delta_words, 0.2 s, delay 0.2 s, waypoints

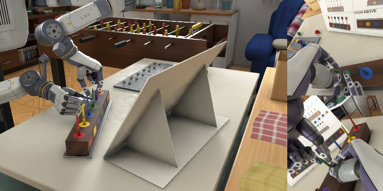R -180 375 824, 94 28 18, 18 0 -98, 0, tips 15 37 124, 16 54 126, 7 44 69, -10 40 61, -21 40 55. L -169 340 826, 2 100 0, -95 2 -31, 4, tips 15 -33 124, 16 -61 125, 6 -43 74, -10 -40 66, -22 -40 59. Base. Camera 448, 0 40 92, 100 0 0

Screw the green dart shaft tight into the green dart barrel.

R near 1 tipaway 0 open 1t501510497i502491497m500500497r500500497l500500498 L left 1 away 1 cw 1 open 1t500500500i500500500m500500499r500499500l500500500 B500500500
